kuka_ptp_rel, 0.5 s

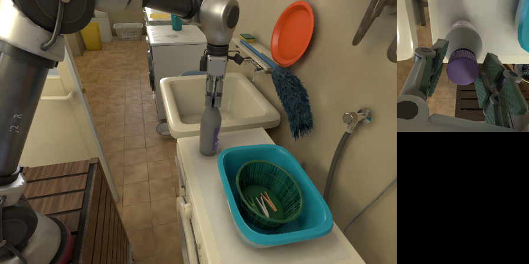R joints -35 28 78 0 74 -129, 798 216 249, -1 -1 -100, -27 -96 1, 49. Camera 587 -382 615, 21 74 -63, 97 -24 4

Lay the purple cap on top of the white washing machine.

PTP_REL {A1 0.05, A2 0.06, A3 -0.62, A4 0.01, A5 0.61, A6 -0.05}
GRIP(0.0)
